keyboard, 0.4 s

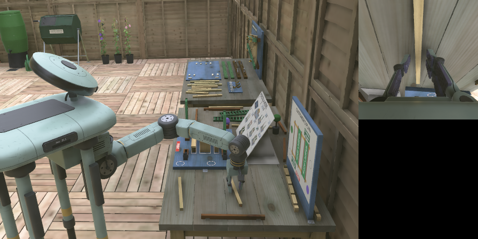R 215 929 1388, -2 97 24, -100 0 -8, 38. Base. Camera 962, -2 39 92, 100 4 0

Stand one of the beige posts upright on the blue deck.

> f6 x38
